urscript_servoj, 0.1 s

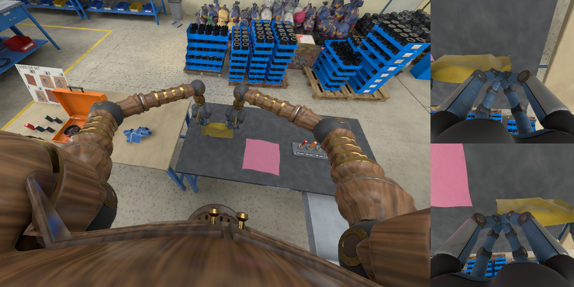R joints 25 65 -93 83 67 -82 16, 709 -17 963, 0 5 -100, 71 70 4, 2, tips 0 -12 179, 12 -4 177, 0 9 180, -11 1 180. L joints 42 67 -97 90 68 -81 5, 709 181 963, 0 -5 -100, -71 71 -4, 5, tips 0 11 179, 11 1 178, 0 -14 180, -7 -2 179. Torso joints 515. Base. Camera 107 13 1743, 50 7 -86, 15 -99 0
servoj([0.4277, 1.1406, -1.6184, 1.4545, 1.1660, -1.4289, 0.2714]) # right
rq_move(253) # right
set_thumb([0.000, -0.012, 0.179]) # right
set_index([0.012, -0.004, 0.177]) # right
set_middle([0.000, 0.009, 0.180]) # right
set_ring([-0.011, 0.001, 0.180]) # right
servoj([0.7324, 1.1739, -1.6983, 1.5681, 1.1953, -1.4073, 0.0944]) # left
rq_move(249) # left
set_thumb([0.000, 0.011, 0.179]) # left
set_index([0.011, 0.001, 0.178]) # left
set_middle([0.000, -0.014, 0.180]) # left
set_ring([-0.007, -0.002, 0.179]) # left
set_torso([0.515])
set_base([0.000, 0.000, 0.0000])

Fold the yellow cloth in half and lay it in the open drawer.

servoj([0.4277, 1.1402, -1.6180, 1.4538, 1.1661, -1.4281, 0.2706]) # right
rq_move(255) # right
set_thumb([0.000, 0.003, 0.171]) # right
set_index([-0.006, 0.000, 0.166]) # right
set_middle([0.000, -0.014, 0.165]) # right
set_ring([0.012, 0.000, 0.165]) # right
servoj([0.7320, 1.1740, -1.6986, 1.5673, 1.1947, -1.4072, 0.0944]) # left
rq_move(255) # left
set_thumb([0.000, -0.005, 0.170]) # left
set_index([-0.008, 0.000, 0.166]) # left
set_middle([0.000, 0.009, 0.165]) # left
set_ring([0.015, 0.000, 0.164]) # left
set_base([-0.020, -0.033, 0.0003])
